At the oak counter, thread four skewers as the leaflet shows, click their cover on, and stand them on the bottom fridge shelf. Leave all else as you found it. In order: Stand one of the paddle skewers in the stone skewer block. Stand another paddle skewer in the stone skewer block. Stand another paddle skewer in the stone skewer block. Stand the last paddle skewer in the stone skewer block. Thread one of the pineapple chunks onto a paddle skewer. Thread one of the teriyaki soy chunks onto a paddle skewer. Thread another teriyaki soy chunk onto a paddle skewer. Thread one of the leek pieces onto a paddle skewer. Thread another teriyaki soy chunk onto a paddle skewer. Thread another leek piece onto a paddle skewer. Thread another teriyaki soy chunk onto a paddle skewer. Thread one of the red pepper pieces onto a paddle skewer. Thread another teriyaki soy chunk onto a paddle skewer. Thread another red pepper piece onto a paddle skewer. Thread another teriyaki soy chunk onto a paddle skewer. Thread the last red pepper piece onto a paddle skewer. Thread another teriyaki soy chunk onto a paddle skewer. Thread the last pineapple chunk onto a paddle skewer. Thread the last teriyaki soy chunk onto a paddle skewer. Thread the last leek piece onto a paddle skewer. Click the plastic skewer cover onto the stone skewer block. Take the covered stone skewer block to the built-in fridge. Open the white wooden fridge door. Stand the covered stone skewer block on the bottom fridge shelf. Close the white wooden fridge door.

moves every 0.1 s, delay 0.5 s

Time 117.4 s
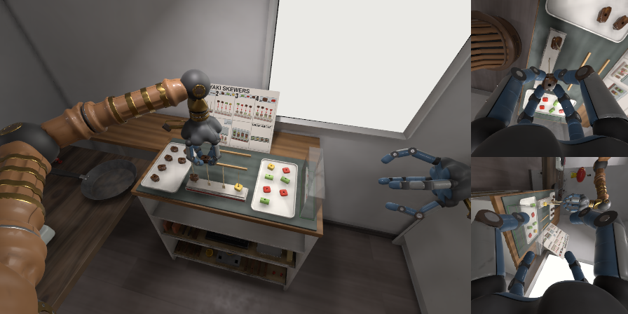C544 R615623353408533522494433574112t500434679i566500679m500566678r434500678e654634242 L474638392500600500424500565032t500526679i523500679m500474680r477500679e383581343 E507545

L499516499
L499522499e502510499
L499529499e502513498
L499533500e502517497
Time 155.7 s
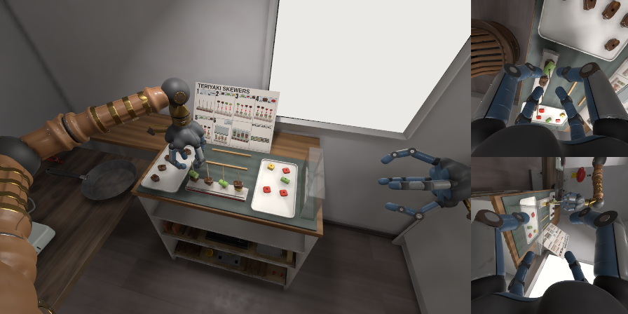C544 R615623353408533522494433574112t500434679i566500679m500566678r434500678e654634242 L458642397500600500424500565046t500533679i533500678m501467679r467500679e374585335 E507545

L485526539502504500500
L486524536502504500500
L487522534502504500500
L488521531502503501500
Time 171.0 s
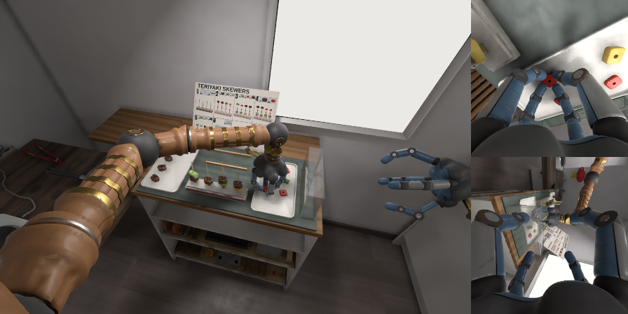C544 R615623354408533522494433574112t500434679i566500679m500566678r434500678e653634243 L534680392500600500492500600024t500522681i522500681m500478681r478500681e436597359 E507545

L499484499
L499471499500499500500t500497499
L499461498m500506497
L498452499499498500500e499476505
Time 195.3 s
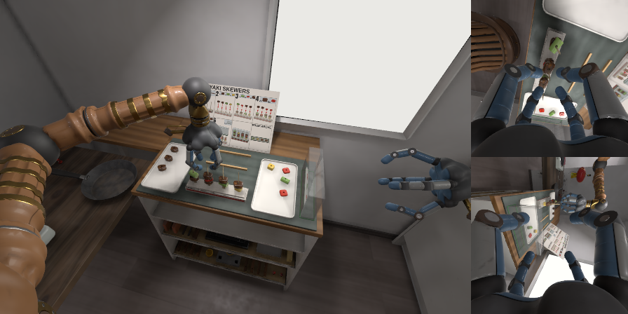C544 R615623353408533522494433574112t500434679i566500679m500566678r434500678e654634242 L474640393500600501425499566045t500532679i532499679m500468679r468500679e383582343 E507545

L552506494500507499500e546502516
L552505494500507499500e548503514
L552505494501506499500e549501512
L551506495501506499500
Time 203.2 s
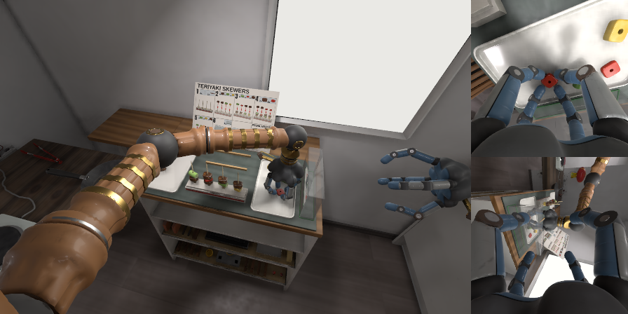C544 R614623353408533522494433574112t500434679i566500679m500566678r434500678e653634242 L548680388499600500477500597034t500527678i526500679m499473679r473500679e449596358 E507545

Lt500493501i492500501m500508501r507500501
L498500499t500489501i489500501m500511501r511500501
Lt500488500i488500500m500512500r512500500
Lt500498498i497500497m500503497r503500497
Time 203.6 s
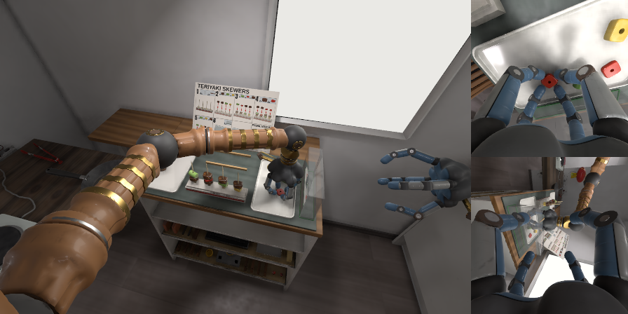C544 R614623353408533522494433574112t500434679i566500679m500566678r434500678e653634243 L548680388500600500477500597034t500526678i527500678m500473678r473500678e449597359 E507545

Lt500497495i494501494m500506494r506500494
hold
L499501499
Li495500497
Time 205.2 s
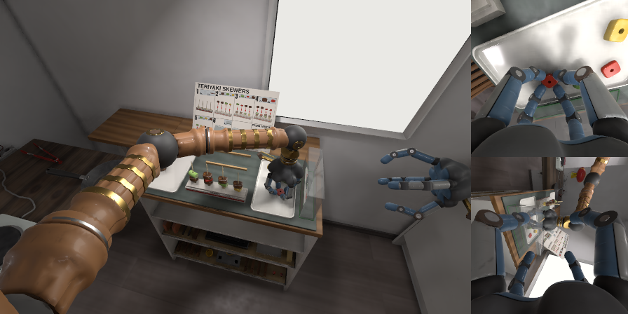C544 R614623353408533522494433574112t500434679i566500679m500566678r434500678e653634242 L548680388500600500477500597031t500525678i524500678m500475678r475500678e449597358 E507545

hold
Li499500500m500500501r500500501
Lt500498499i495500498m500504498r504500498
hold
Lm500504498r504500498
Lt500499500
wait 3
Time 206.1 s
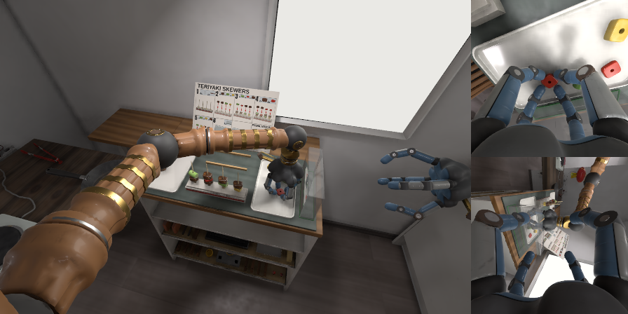C544 R614623353408533522494433574112t500434679i566500679m500566678r434500678e653634243 L548681388500600500477500597032t500526678i525500678m500474678r474500678e449597359 E507545

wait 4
L499499499i499500500m500501500r501500500
Lt500502501i502500501m500498501r499500501
L499498499t500504502i505500502m500495502r496500502
Lt500505502i506500502m500495502r495500502
Lt500505501i505500501
Lt500504501m500498501
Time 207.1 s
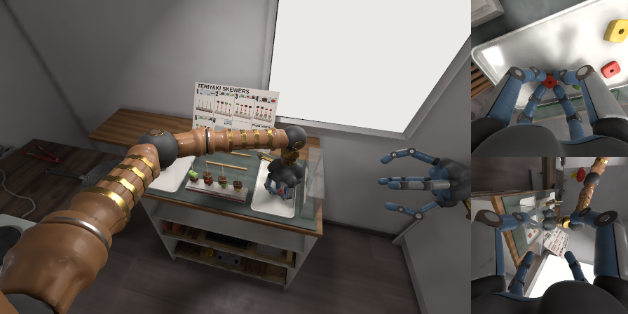C544 R614623353408533522494433574112t500434679i566500679m500566678r434500678e653634242 L548681388500600501477499597028t500524677i523500677m500477676r476500677e449597358 E507545

L499500499i503500500
Lt500502500i501500500
Lt500498500i497500500m500502500r502500500
Lt500492500i491500500m500508500r508500500
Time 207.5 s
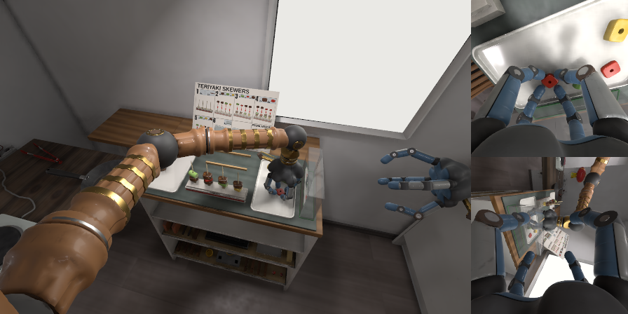C544 R614623353408533522494433574112t500434679i566500679m500566678r434500678e653634242 L548680388500600500477500597035t500527679i527500679m500472678r473500679e449597358 E507545

Lt500488500i488500500m500512500r512500500
Lt500488500i488500500m500512500r512500500
Lt500497499i498500499m500504499r502500499
Lt500497496i494500495m500505495r506500495
Lm500506495
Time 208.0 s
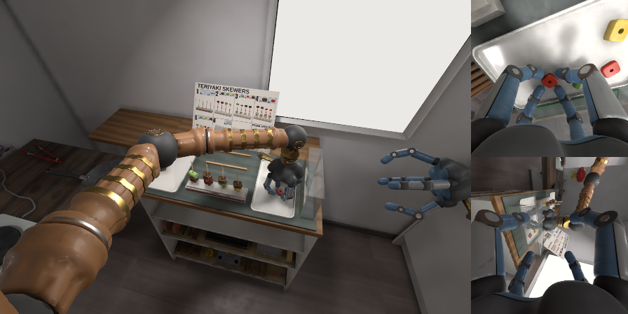C544 R614623353408533522494433574112t500434679i566500679m500566678r434500678e653634242 L548680388500600500477500597037t500529679i528500679m500472679r472500679e449597358 E507545

Lm500505496
hold
Lr505500498
hold
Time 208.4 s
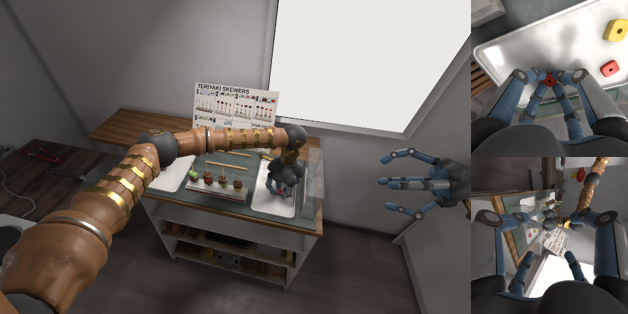C544 R614623353408533522494433574112t500434679i566500679m500566678r434500678e653634243 L548680389500600500477500597025t500522680i523500680m500478681r477500681e449596359 E507545

hold
L498492499
L498482499e501489503
L493472499e494485504
L486466498e487484504
L473464497e476484504
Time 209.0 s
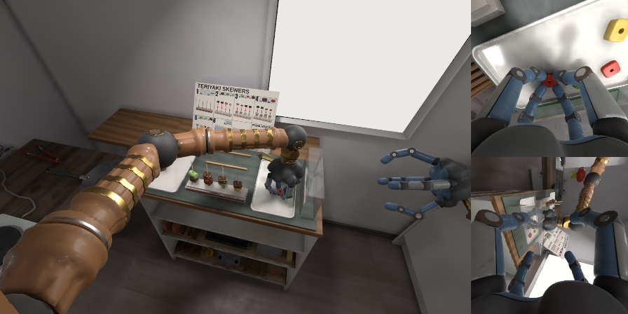C544 R614623353408533522494433574112t500434679i566500679m500566678r434500678e653634242 L548680388500600500477500597025t500523678i522500678m500478678r478500679e449597358 E507545

L463463496e467483503
L458464496e463484501
L458463496e463484499
L459464496e464485497
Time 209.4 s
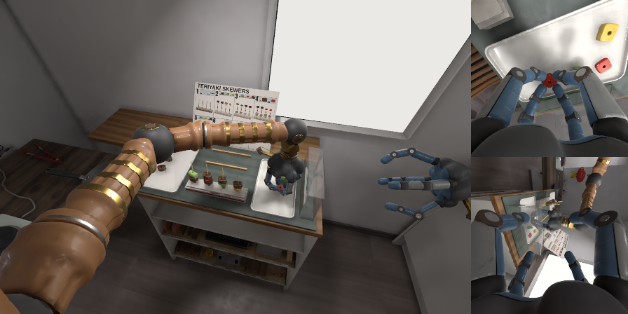C544 R614623353408533522494433574112t500434679i566500679m500566678r434500678e653634242 L546672388500600501477499597025t500523678i522500678m500478678r478500679e446593359 E507545

L460465496e467484496
L463468496e470486495
L467472497e474487495
L473476497e481488496
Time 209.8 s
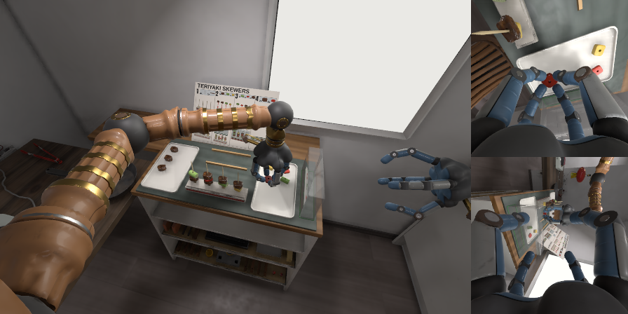C544 R614623353408533522494433574112t500434679i566500679m500566678r434500678e653634242 L531656387500600501477499597026t500523678i522500678m500478678r478500679e431585360 E507545

L477480497t500497499r506500497e484490496
L481484497
L485488499
L490492499
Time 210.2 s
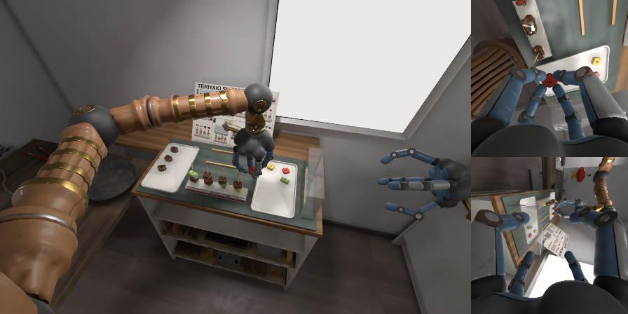C544 R615624353408533522494433574112t500434679i566500679m500566678r434500678e653634242 L515642385501600501477499597026t500523678i522500678m500478678r478500679e415579358 E507545

L494495499
L497497499
hold
hold
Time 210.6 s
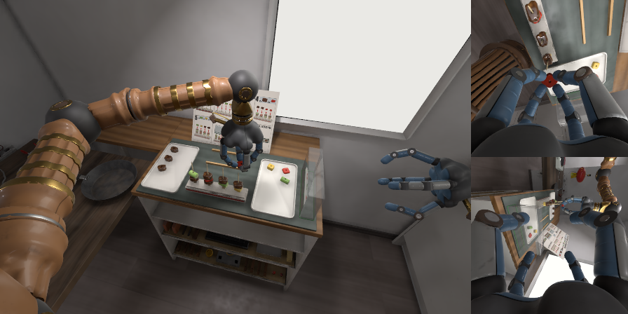C544 R615623353408533522494433574112t500434679i566500679m500566678r434500678e653634242 L506634384500600501477499597026t500523679i522500678m500478678r478500679e406574356 E507545

Lt500496498i495501498m500505498
hold
hold
L499506498
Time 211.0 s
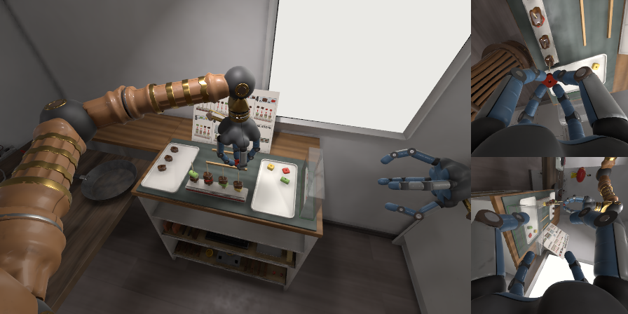C544 R615623353408533522494433574112t500434679i566500679m500566678r434500678e653634242 L504632384500600500477500597026t500523679i522500678m500478678r478500679e404573355 E507545

L499512498
L498515498
L498514499
L499512499
L499509499
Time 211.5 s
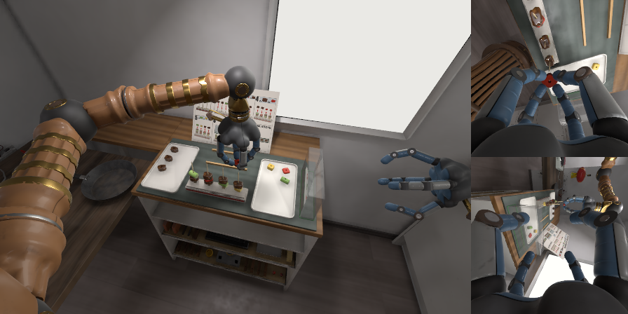C544 R615623353408533522494433574112t500434679i566500679m500566678r434500678e653634242 L504632384500600500477500597026t500523678i523500679m500478678r478500679e404573355 E507545

L499508498
L499508499e500502500
L499509499
L499509499
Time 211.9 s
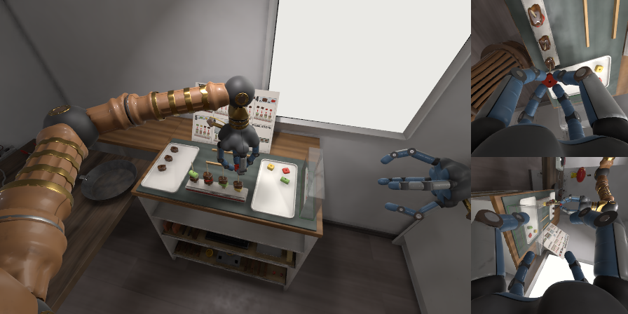C544 R615623353408533522494433574112t500434679i566500679m500566678r434500678e653634242 L504639384500600500477500597026t500523678i523500679m500478678r478500679e404577355 E507545

L499513500
L499518500
L499522500
L499524500
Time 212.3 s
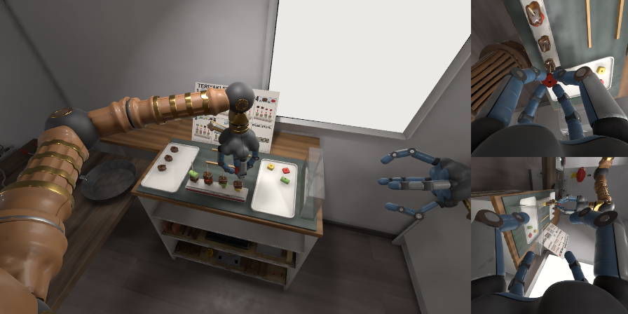C544 R615623353408533522494433574112t500434679i566500679m500566678r434500678e653634242 L504643384500600500477500597026t500523678i523500679m500478678r478500679e404578354 E507545

L499521500
L499516500e501507499
L499510499
L499506499
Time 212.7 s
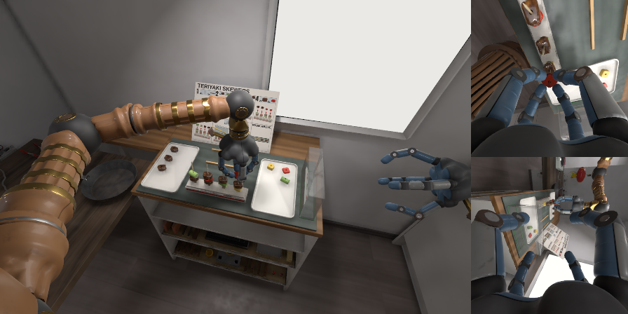C544 R615623353408533522494433574112t500434679i566500679m500566678r434500678e653634242 L504650384500600500477500597026t500523678i523500679m500478678r478500679e404582354 E507545

hold
hold
hold
Lt500498500i497500499m500503499r503500499
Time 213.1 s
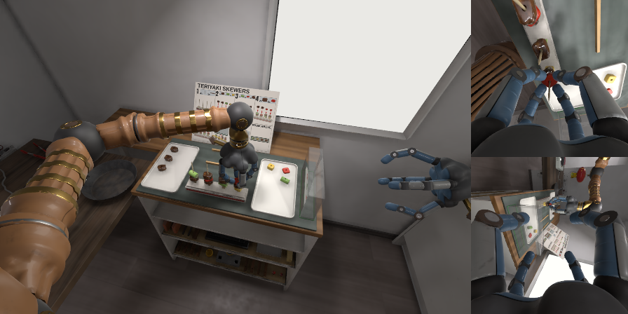C544 R615623353408533522494433574112t500434679i566500679m500566678r434500678e653634242 L504658384500600500477500597026t500523678i523500679m500478678r478500679e404587353 E507545

Lt500499500i499500500m500501500r501500500
Lt500501500i501500500m500499500r499500500
Lt500502500i502500500m500498500r498500500
Lt500503499i503500499m500497499r498500499
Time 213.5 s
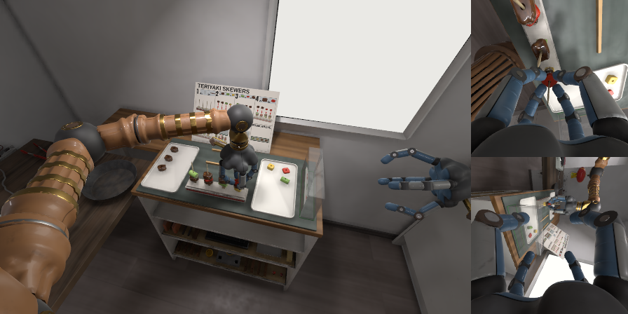C544 R615623353408533522494433574112t500434679i566500679m500566678r434500678e653634242 L504659384500600500477500597026t500523678i523500679m500478678r478500679e404588353 E507545

Lt500503500i503500500m500497500r497500500
Lt500508500i508500500m500491500r491500500
hold
hold
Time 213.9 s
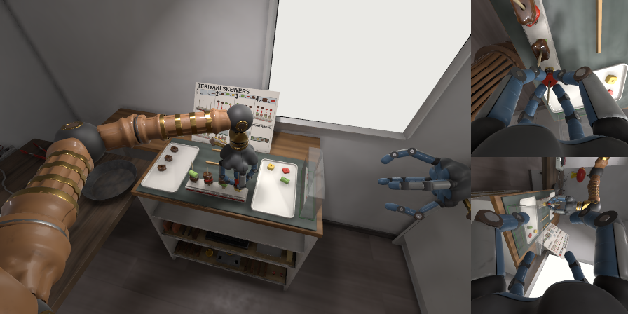C544 R615623353408533522494433574112t500434679i566500679m500566678r434500678e653634242 L504659384500600500477500597028t500524679i524500679m500477679r477500679e404587353 E507545

Li503500500
L499494499
L499486499
L498474499
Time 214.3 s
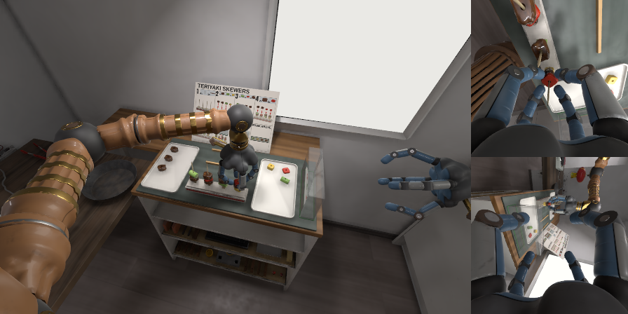C544 R615623353408533522494433574112t500434679i566500679m500566678r434500678e653634242 L504659384500600500477500597039t500530679i529500679m500471679r471500679e404588353 E507545

L498464499
L496457501500499500500e501476504
L491455502500498500500e496474502
L478466508500497500500e487481497
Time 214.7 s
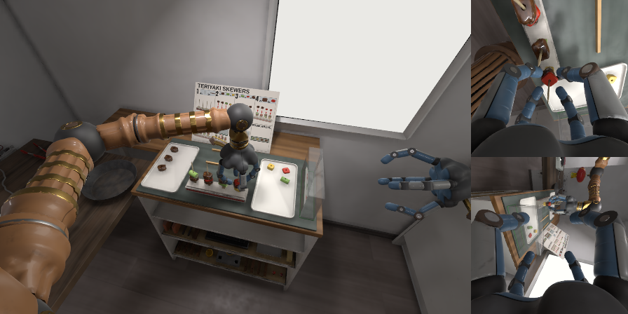C544 R615623353408533522494433574112t500434679i566500679m500566678r434500678e653634242 L504658384500600500477500597046t500533679i533500679m500467679r467500679e404587353 E507545

L461487515499496500500e475494490
L450501520499496500500e468502485
L447505520500496500500e467504483
L448505520500496500500e470504483
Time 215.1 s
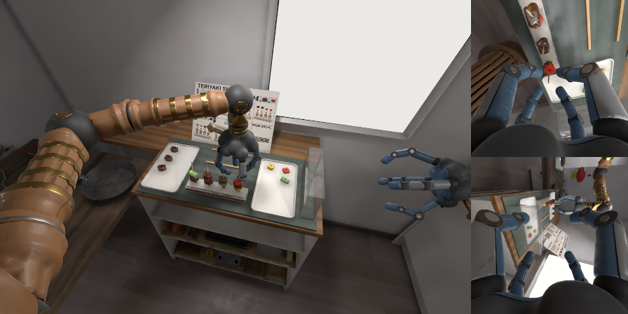C544 R615623353408533522494433574112t500434679i566500679m500566678r434500678e653634242 L503642385500600501476499597046t500533679i533500679m500467679r467500679e404580354 E507545

L449505520500496500500e472502483
L449504520500496500500
L449504520500496501500
L448504520500496501500
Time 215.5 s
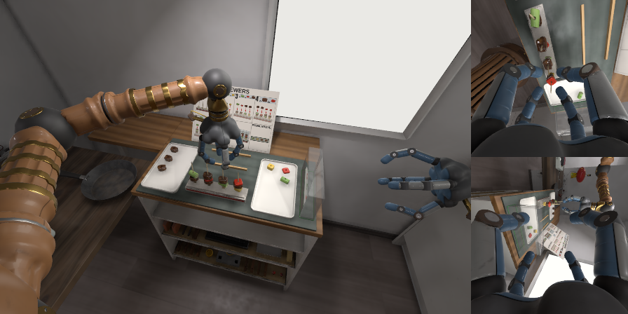C544 R615623353408533522494433574112t500434679i566500679m500566678r434500678e653634242 L486637392500600500470500596046t500533679i533500679m500467679r467500679e393575350 E507545

L449505520501496500500e481501485
L449505520501496500500e483499486
L449504520501496501500e486499488
L450504519500496501500e489501490
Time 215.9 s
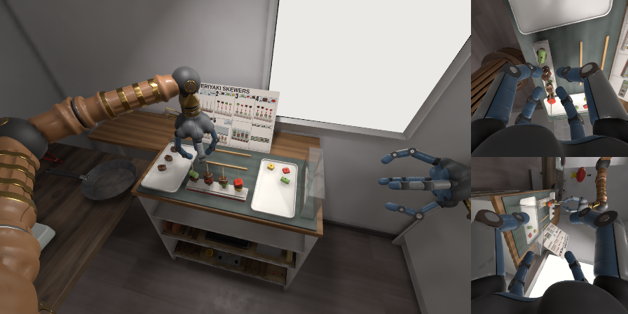C544 R615623353408533522494433574112t500434679i566500679m500566678r434500678e654634242 L461639402500600500464500593046t500533679i533500679m500467679r467500679e377577340 E507545

L453505518500496500500e491500492
L458509516501496500500
L464517513501496501500
L474525509501497501500
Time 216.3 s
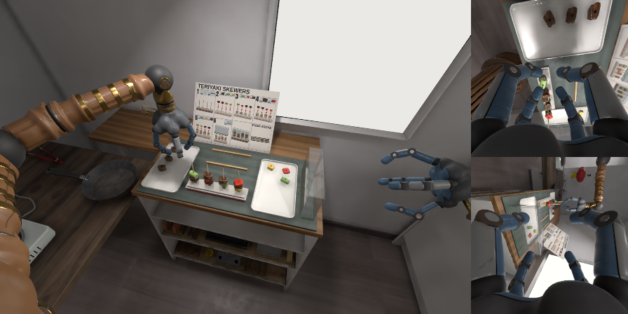C544 R615623353408533522494433574112t500434679i566500679m500566678r434500678e654634242 L442642410500600500459500591046t500533679i533500679m500467679r467500679e371578334 E507545

L485530505501497501500
L494531502501497501500e504515501
L499530500501498500500e504514501
L500527499501498500500e504515500
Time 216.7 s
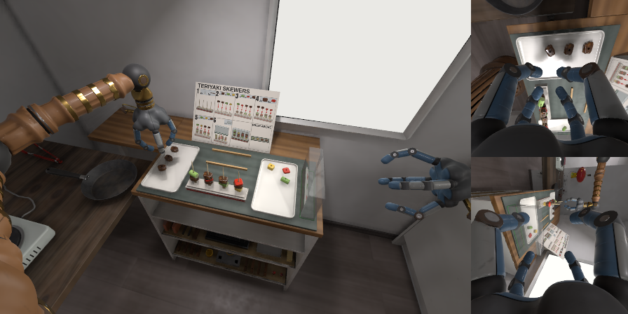C544 R615623353408533522494433574112t500434679i566500679m500566678r434500678e654634242 L422645417501600500454501589046t500533679i533500679m500467679r467500679e366578329 E507545

L499524498e505513502
L500520498500499500500
L500516499
L500513499
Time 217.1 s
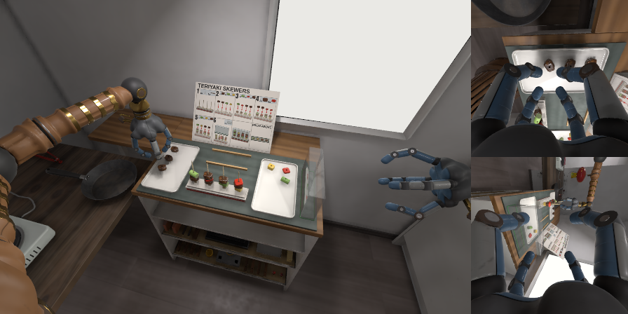C544 R615623353408533522494433574112t500434679i566500679m500566678r434500678e654634242 L417658420500600500450500587047t500533679i533500679m500467679r467500679e366584328 E507545

L500511499
L500507499
L500504499
hold
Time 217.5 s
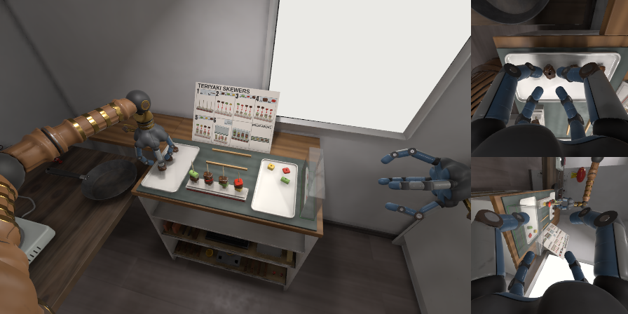C544 R615623353408533522494433574112t500434679i566500679m500566678r434500678e654634242 L417669420500600500448500585047t500533679i533500679m500467679r467500679e367590328 E507545

L499500499
hold
hold
hold
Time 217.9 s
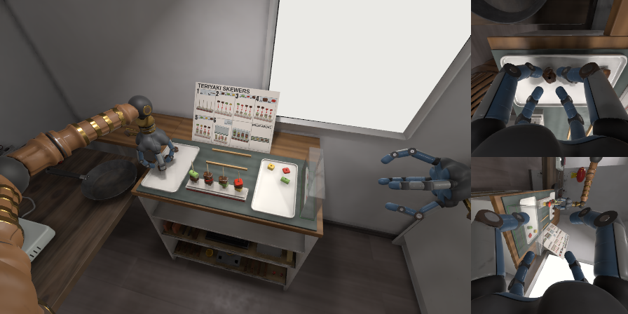C544 R615623353408533522494433574112t500434679i566500679m500566678r434500678e654634242 L417673420500600500448500585047t500533679i533500679m500467679r467500679e368592327 E507545

hold
L500499499
L501499499
hold
L500499499
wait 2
L500506499
L500512499
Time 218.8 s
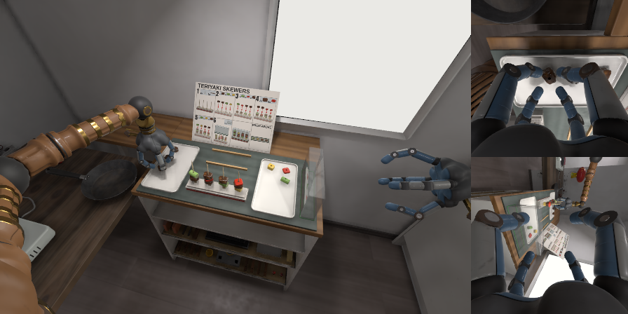C544 R615623353408533522494433574112t500434679i566500679m500566678r434500678e654634242 L417673420500600500448500585047t500533679i533500679m500467679r467500679e368593327 E507545

L501514498
L501511498
L500508499
L499504499
L499502499
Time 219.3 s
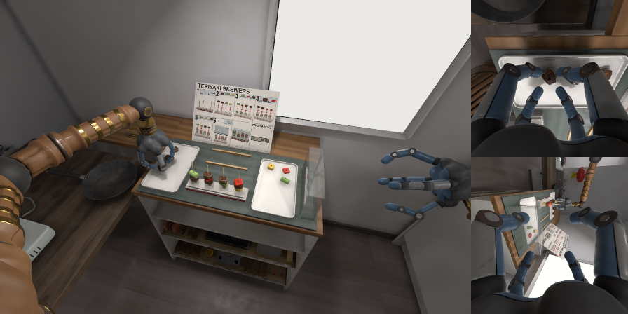C544 R615623353408533522494433574112t500434679i566500679m500566678r434500678e654634243 L417675420500600500448500586047t500533679i533500679m500467679r467500679e368593328 E507545

hold
hold
hold
Lt500494500i495500500m500505500r505500500
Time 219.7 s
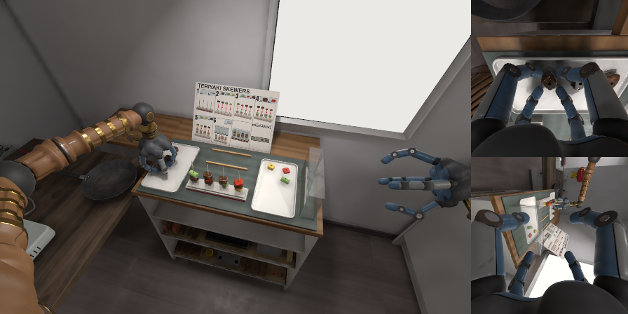C544 R615623353408533522494433574112t500434679i566500679m500566678r434500678e654634242 L417680419500600500448500586047t500533679i533500679m500467679r467500679e369596327 E507545

Lt500489500i489500500m500511500r511500500
Lt500488500i488500500m500512500r512500500
Lt500488500i488500500m500512500r513500500
Lt500500499i500500499m500510500r500500499
Lt500496497i492500496m500505497r507500496
Lt500493495i487500493m500509494r512500493
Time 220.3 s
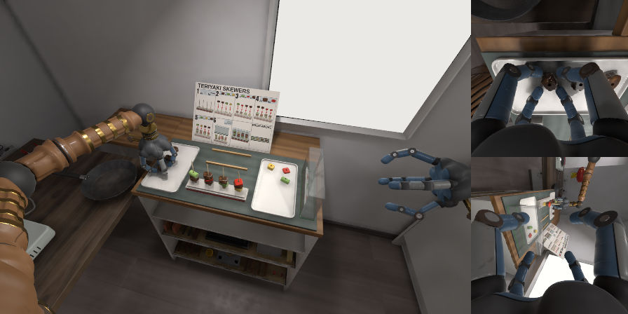C544 R615623353408533522494433574112t500434679i566500679m500566678r434500678e654634242 L417680419500600500448500585045t500532679i532500679m500468679r468500679e369597327 E507545

Lt500490495i484499492m499511492r516499492
Li485500493
Lr514500493
L500495499
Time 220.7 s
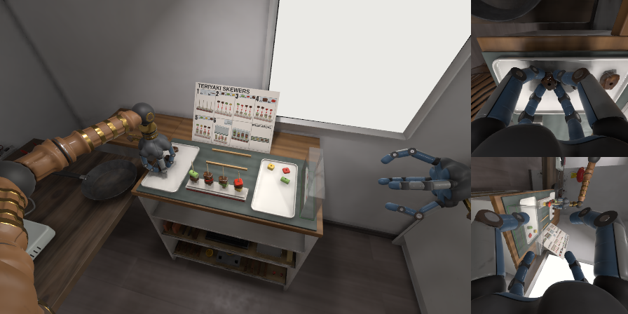C544 R615623353408533522494433574112t500434679i566500679m500566678r434500678e654634243 L417679420500600500448500585028t500523681i527500682m500476681r474500682e369596327 E507545

L500487499e500491503
L503477497
L509469494500503500500
L519465488500506500500
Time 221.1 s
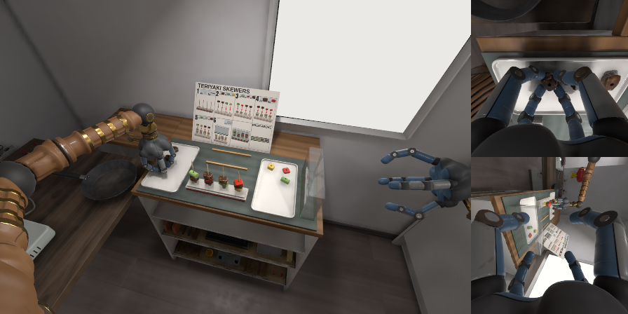C544 R615623353408533522494433574112t500434679i566500679m500566678r434500678e654634242 L417680419500600500448500585027t500523679i526500680m500477679r474500680e369596327 E507545

L529463483500507500500e500483505
L535464479500507500500e502483507
L537464479499508500500e505484509
L537465479499508500500e508485511
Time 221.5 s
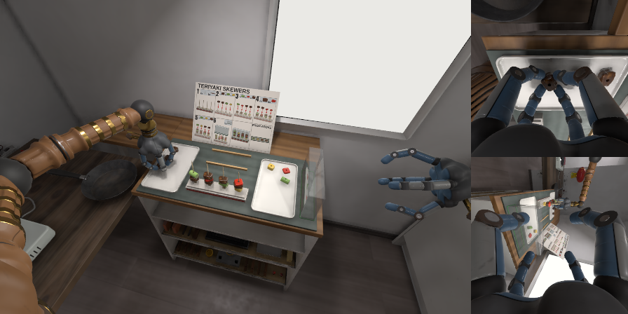C544 R615623353408533522494433574112t500434679i566500679m500566678r434500678e654634242 L418675419500600500448500585027t500523679i526500680m500477679r474500680e368593327 E507545

L537466479499508499500e509483512
L535467480499507499500e510485512
L531470482499506500500
L527474484499505500500
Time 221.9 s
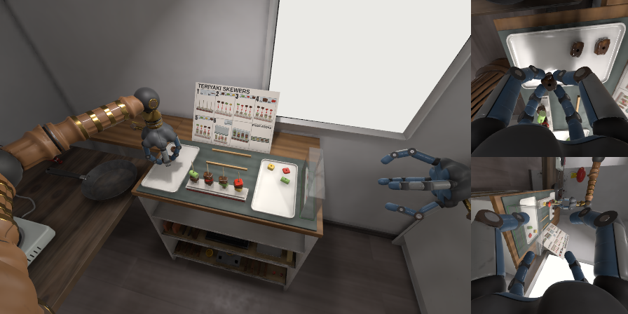C544 R615623353408533522494433574112t500434679i566500679m500566678r434500678e654634242 L431657412499600501458499591027t500523679i526500680m500477679r474500679e367584329 E507545

L522478486499505499500
L518482489499504499500
L514486491499503500500
L509490493499502500500
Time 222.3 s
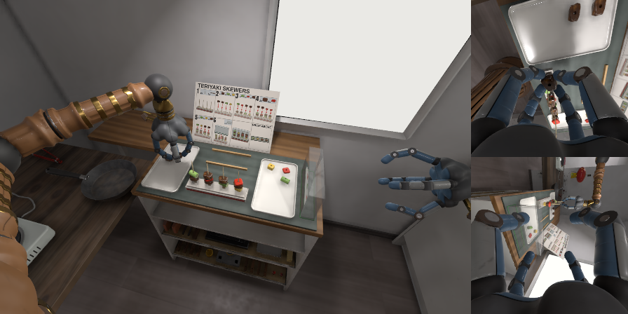C544 R615623353408533522494433574112t500434679i566500679m500566678r434500678e654634243 L445644404500600501467499595027t500523679i526500680m500477679r474500679e369579332 E507545

L505494495
L502496497500501499500
L500498499
hold
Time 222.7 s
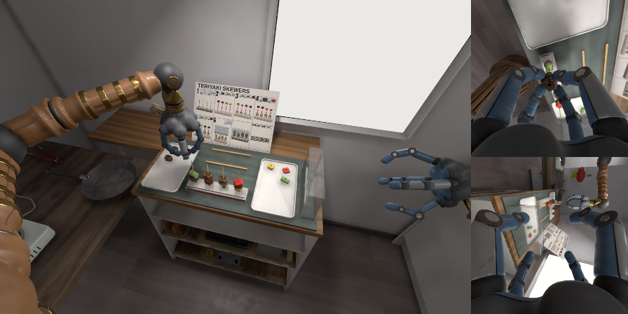C544 R615623353408533522494433574112t500434679i566500679m500566678r434500678e654634243 L456635399500600501474499597027t500523679i526500680m500477679r474500679e372575336 E507545

hold
Li486502493r514501494
hold
hold
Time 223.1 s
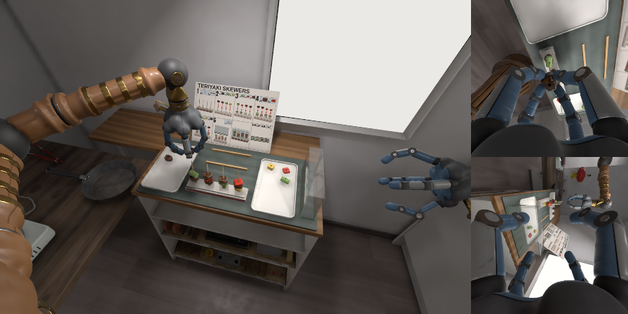C544 R615623353408533522494433574112t500434679i566500679m500566678r434500678e654634242 L459632397500600500477500597027t500523679i526500680m500477679r474500679e374573337 E507545

hold
hold
hold
hold
hold
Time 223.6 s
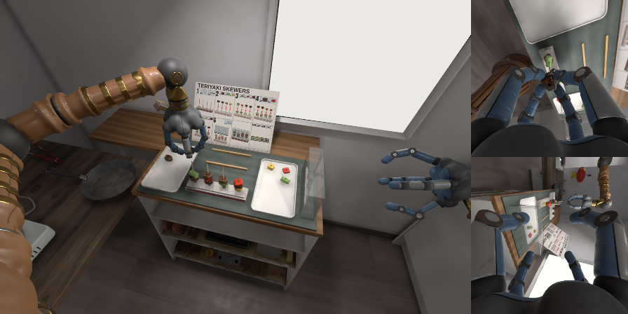C544 R615623353408533522494433574112t500434679i566500679m500566678r434500678e654634242 L459632397500600500477500597027t500523679i526500680m500477679r474500680e374574337 E507545

L499506499e503501502
L499513500e502505501
L499515500e502506501
L499514499e501508500
L499511499
L499510499
L499509499
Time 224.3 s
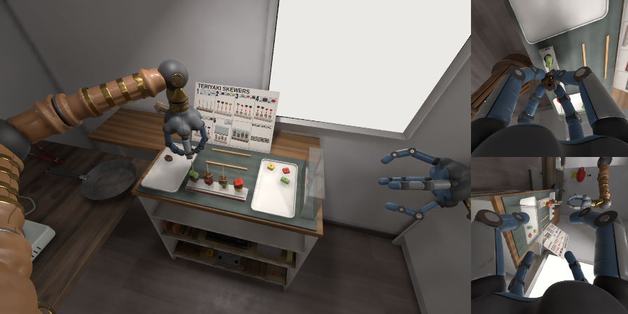C544 R615623353408533522494433574112t500434679i566500679m500566678r434500678e654634243 L459634397500600500477500597027t500523679i526500680m500477679r474500680e374574337 E507545

L499510498
L499512498
L499514499
L499519498
